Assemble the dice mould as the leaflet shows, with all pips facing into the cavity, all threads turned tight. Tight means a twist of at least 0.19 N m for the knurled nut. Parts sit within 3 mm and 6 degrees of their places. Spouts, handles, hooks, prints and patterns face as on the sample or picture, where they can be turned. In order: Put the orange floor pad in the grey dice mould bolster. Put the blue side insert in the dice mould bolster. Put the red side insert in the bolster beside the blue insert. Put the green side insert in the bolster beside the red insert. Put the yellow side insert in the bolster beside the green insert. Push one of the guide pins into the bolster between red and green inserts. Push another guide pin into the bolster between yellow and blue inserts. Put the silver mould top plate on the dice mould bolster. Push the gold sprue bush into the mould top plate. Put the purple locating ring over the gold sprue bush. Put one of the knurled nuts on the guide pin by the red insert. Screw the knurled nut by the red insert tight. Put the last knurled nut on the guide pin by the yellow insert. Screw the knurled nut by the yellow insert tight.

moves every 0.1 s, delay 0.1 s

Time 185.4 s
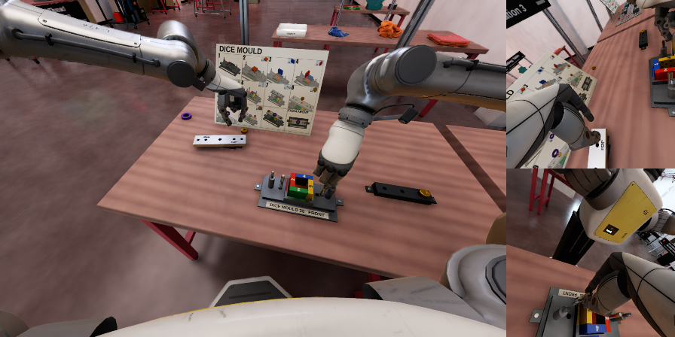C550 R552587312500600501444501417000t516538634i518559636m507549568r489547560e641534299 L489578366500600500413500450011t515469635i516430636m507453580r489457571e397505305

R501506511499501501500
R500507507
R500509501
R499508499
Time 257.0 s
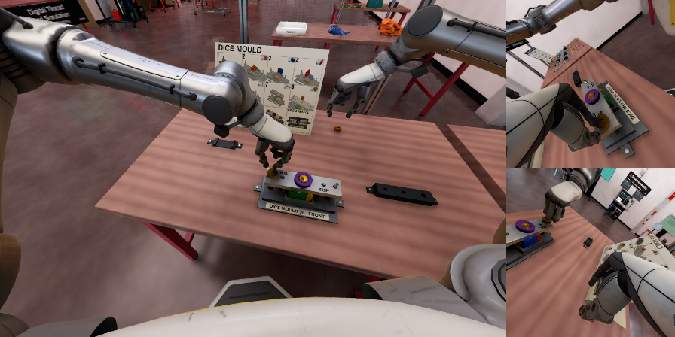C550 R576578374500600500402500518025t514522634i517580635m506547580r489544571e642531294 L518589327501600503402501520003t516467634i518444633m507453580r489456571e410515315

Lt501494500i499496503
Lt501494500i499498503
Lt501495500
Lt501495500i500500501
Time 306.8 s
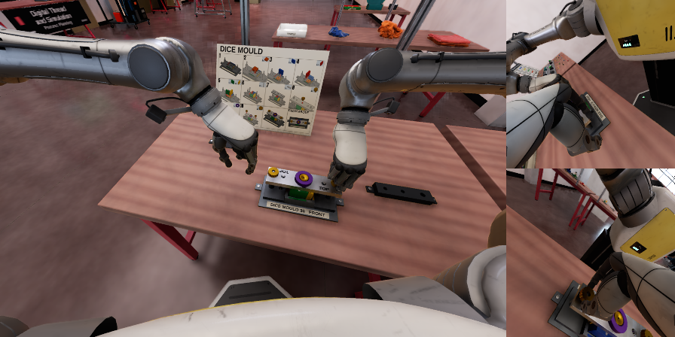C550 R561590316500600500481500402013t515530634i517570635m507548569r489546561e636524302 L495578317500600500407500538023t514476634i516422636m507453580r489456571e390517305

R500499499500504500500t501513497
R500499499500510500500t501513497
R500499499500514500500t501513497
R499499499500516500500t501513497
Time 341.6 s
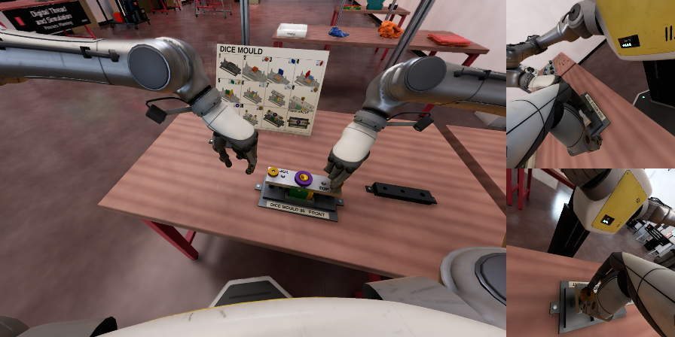C550 R561591316501600499427500432013t515530634i516571635m507548568r488546560e646535289 L495578317500600500407500538023t514476634i516422636m507453580r489456571e389517305

Rt501512497
R499499499500500500500t501512497
Rt501512497
Rt501512497
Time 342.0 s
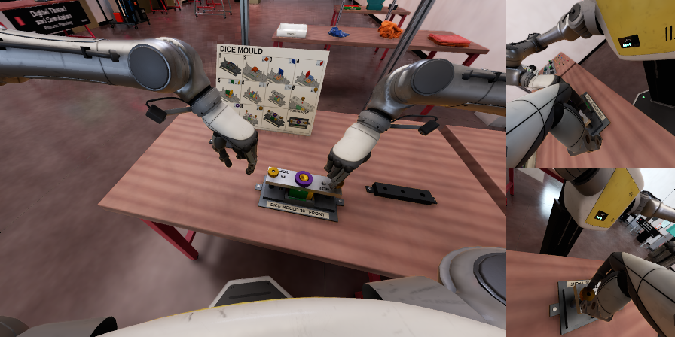C550 R561591316501600499423500437014t515529634i516571636m507548568r488546560e648533286 L495578317500600500407500538023t514476634i516422636m507453580r489456571e389517305

Rt500506499i501494499
Rt500501500i500499500
Rt500499500i500501500
hold
Rt500499500i500501500
Ri500501500
Rt499497500i500503500
hold
Rt500498500m500499503r500499503
Ri500501500m500499506r500499506
Ri500501500m499498508
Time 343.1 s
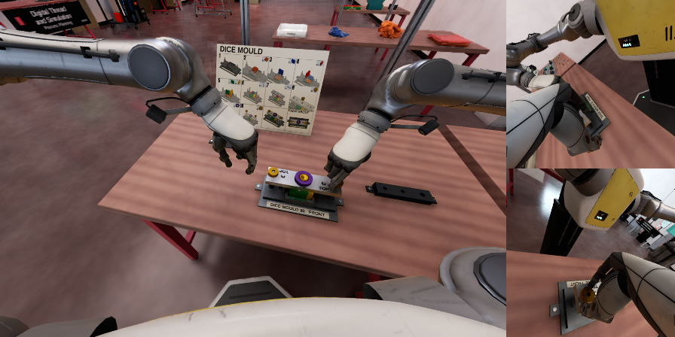C550 R561591316501600499423500437019t514526634i516575636m507547570r488545562e648533286 L495578317500600500407500538023t514476634i516422636m507453580r489456571e389517305

Rm499500507r501499506
Rm500500505r501499505
Rr501499504
Rm500501502
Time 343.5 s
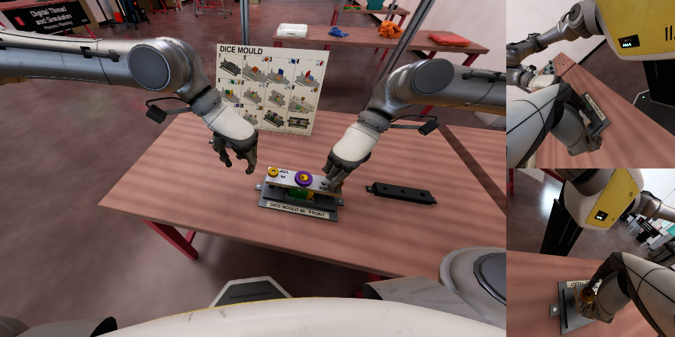C550 R561591316501600499423500437020t514525634i516577636m507546578r489544569e648533286 L495578317500600500407500538023t514476634i516422636m507453580r489456571e389517305

hold
R499499499500493500500r500500501
R499499499500481500500m500500501
R499499499500471500500
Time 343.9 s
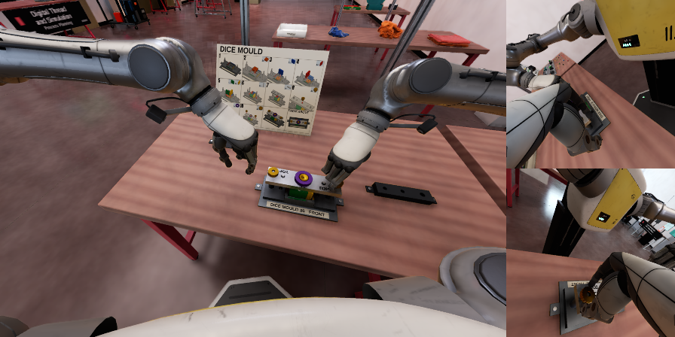C550 R561591316501600499427500431020t514525634i516577636m507547580r490544571e647534287 L495578317500600500407500538023t514476634i516422636m507453580r489456571e389517306

R499499499500468500500
R499499499500468499500
R499499499500468499500
R499499499500468499500
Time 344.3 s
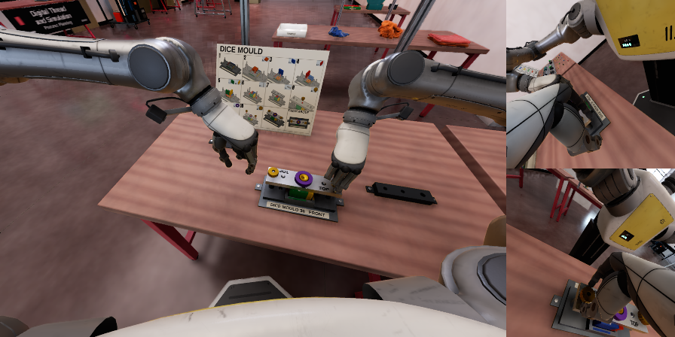C550 R561591316501600500470500405020t514525634i516577636m507547580r490544571e640541301 L495578317500600500407500538023t514476634i516422636m507453580r489456571e390517305

R499499499500468499500
R499499498500467500500
R499499498500474500500
hold
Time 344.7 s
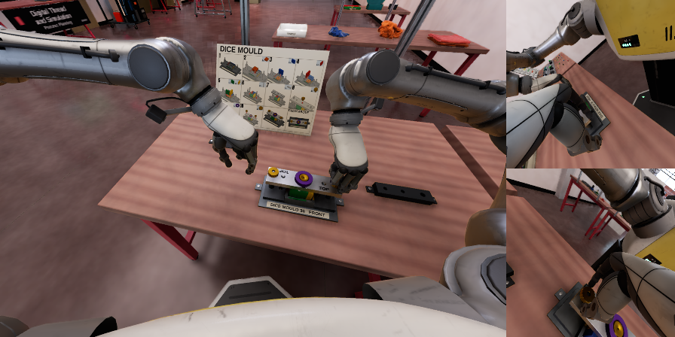C550 R561591316500600500510500401020t514525634i516577636m507547580r490544571e634544309 L495578317500600500407500538023t514476634i516422636m507453580r489456571e390517305

R499500499501497499500
hold
R500499499
hold
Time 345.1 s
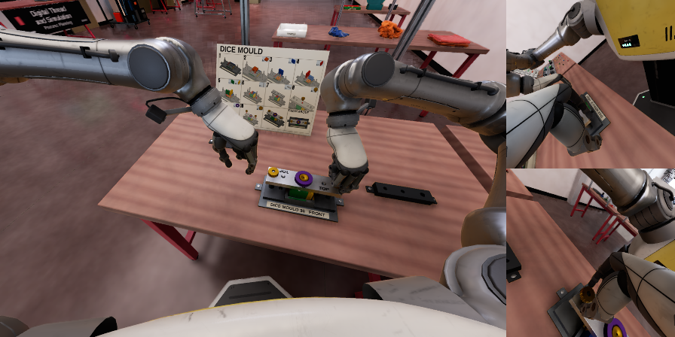C550 R561591316501600501516501401020t514525634i516577636m507547580r490544571e632545311 L495578317500600500407500538023t514476634i516422636m507453580r489456571e390517305

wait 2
Rt500503500i500496500
Rt501504500i500494500
Rt501504500i500494500
Rt500504500i500494500
Rt500499500i500498499
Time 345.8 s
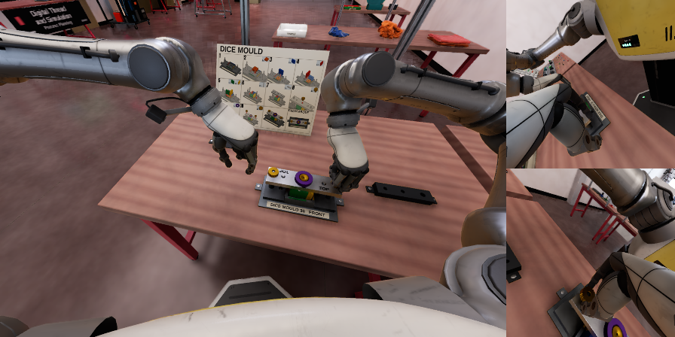C550 R561591316501600501516501401015t515529634i516572636m507547580r490544571e632545311 L495578317500600500407500538023t514476634i516422636m507453580r489456571e390517305

Rt500504499i501494498m500500499r500500499
Rt501509498i502489497m500500497r500500497
Rt501512497i502486496
Rt501512497m500500496r500500497
Rt501512497m500500497r500500497
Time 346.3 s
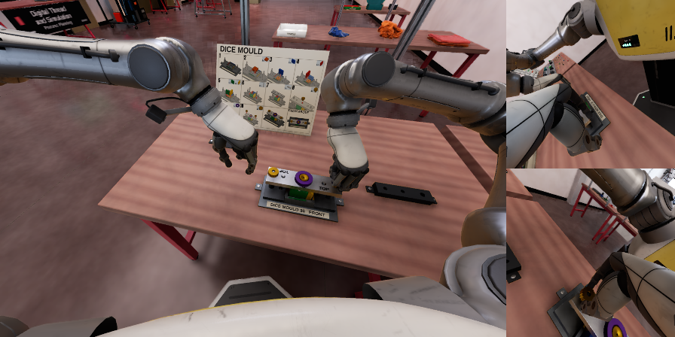C550 R561591316501600501516501401012t515530634i517571635m507547577r490544568e632545311 L495578317500600500407500538023t514476634i516422636m507453580r489456571e390517305

Rt501511497m500500497r500500497
Rt501511497m500500497r500500497
Rt501511497m500500497r499500497
Rt501511497m500500497r499501497
